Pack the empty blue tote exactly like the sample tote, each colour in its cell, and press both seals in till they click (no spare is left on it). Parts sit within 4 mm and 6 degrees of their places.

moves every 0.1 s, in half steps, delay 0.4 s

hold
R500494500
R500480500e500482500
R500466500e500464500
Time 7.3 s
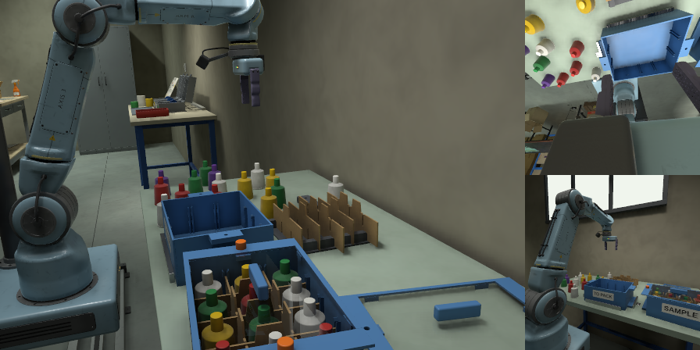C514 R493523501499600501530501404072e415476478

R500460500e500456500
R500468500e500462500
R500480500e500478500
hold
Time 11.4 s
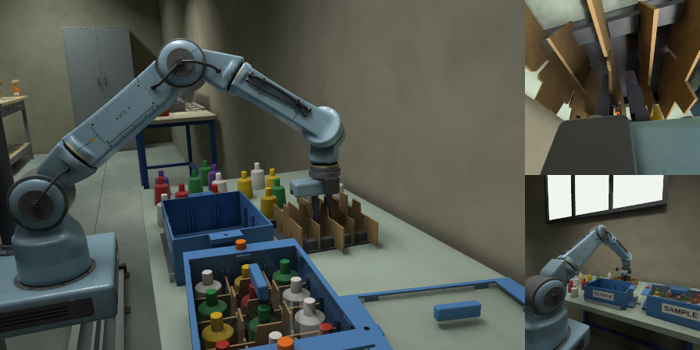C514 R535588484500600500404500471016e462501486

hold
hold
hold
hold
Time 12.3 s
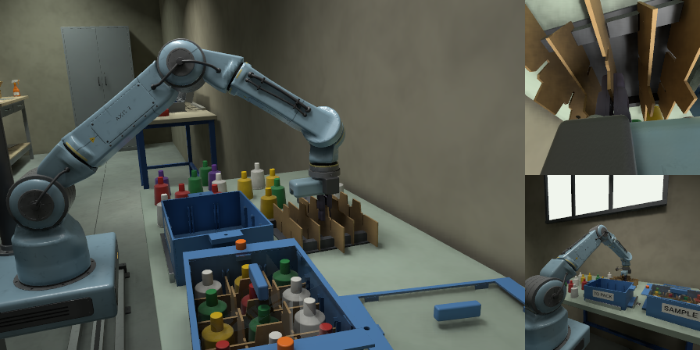C514 R535588484500600500404500471002e462501487

R448424483
R428448477
R414470473
R406486472502500502500
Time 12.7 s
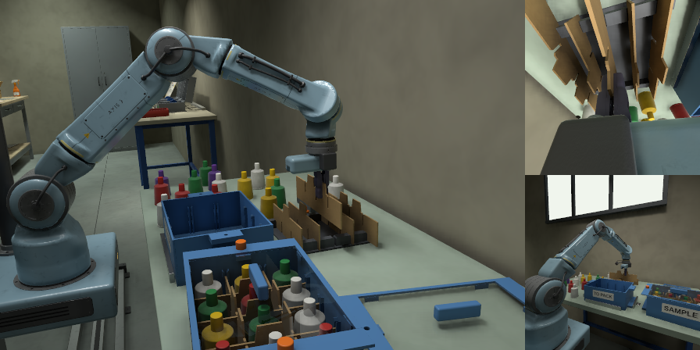C514 R533572483500600500404500470002e457495486

R404492472
R404496472
R404498472502500502500
R406500472
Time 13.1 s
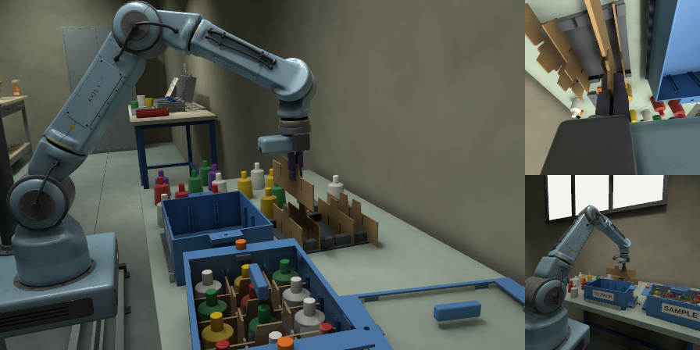C514 R519563478500600501404500470002e443482483

R412502473
R434508481
R458510489500498502500
R480508494
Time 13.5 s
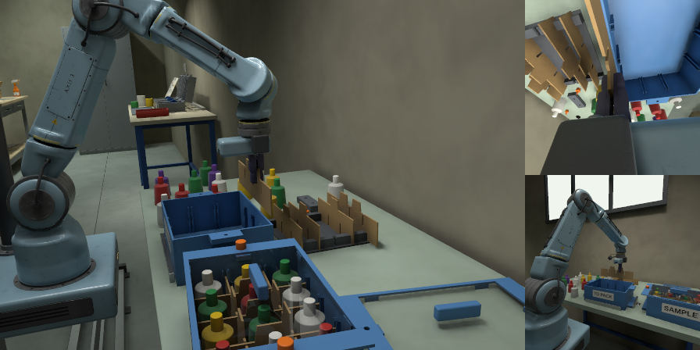C514 R496562471499600502404500470002e427472479

hold
hold
hold
R502508500502502500500
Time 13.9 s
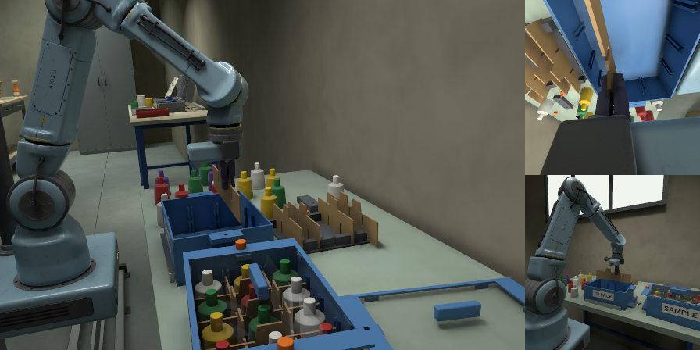C514 R483563468499600503405500470002e416468475

R502516500502502498500
R502518498
R502512496
R502508496498500500500
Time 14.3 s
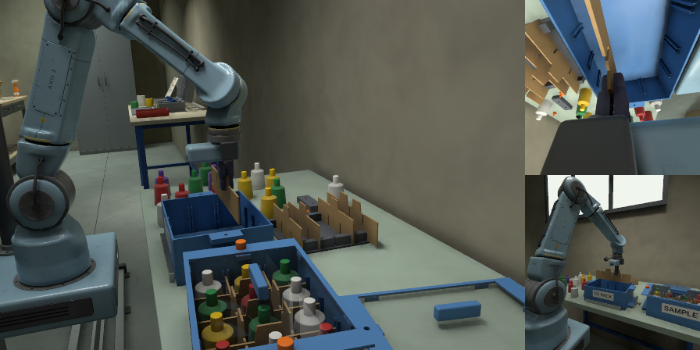C514 R483563467499600503405499470002e415468475

R500508498
R498510502496500498500
R500514502496500498500
R500522502
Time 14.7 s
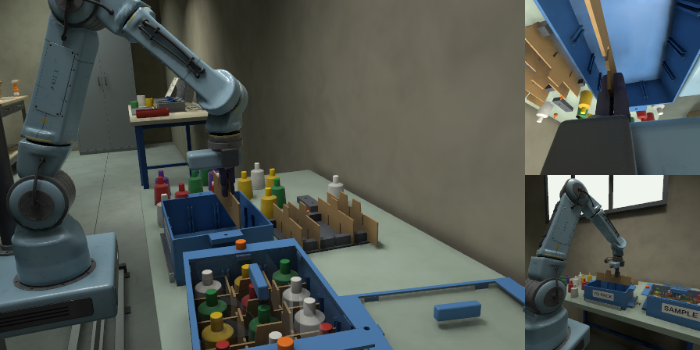C514 R483567467499600503404500471002e417468475

R500530502498500500500
R500538502
R498544500
R500546500
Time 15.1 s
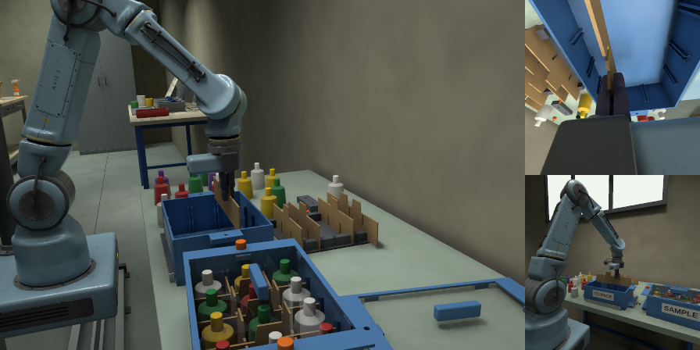C514 R483569467500600501404501471002e418469476

R500546500
R500544500
R500540500
R500530500
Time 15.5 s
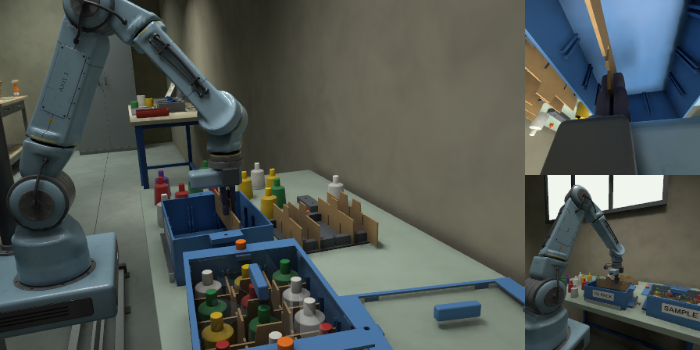C514 R483577467500600500404500471002e423471477

R500518500
R500508500
hold
hold
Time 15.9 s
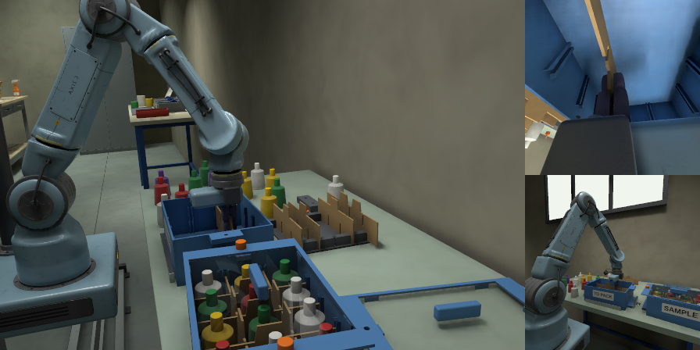C514 R483587467500600500404500471002e430474478

R500500500500500500500
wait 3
R500500500500500500510
R500500500500500500506
hold
hold
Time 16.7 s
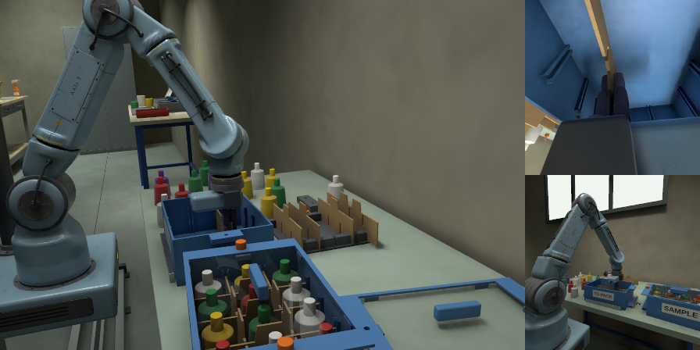C514 R483589467500600499404500471002e432475478

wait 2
R502480502
R506458502502500500500
R512430504
R522414506
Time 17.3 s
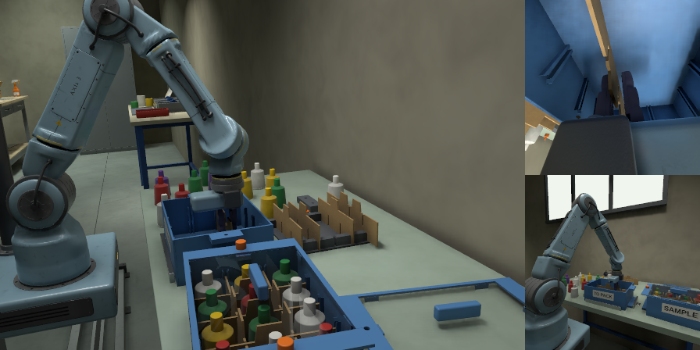C514 R483589467500600499404500471012e432475478

R550426515
R578454523500500500504
R596482530
R603500532
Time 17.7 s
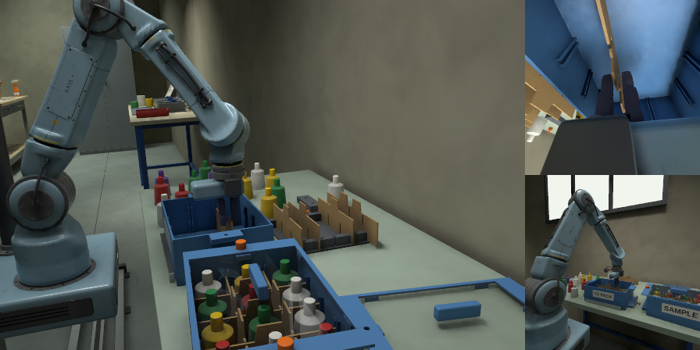C514 R484582468500600500404500471012e426472478

R605510532
R606512530500500500500
R602510530
R605512532
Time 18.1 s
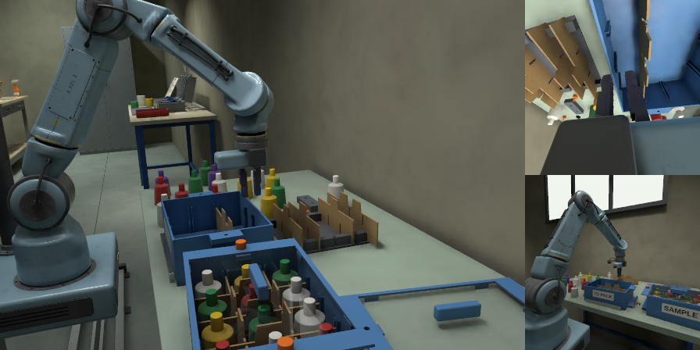C514 R496568471501600500404501471016e430474480

R605512532
R600510530
R592510527
R582510523
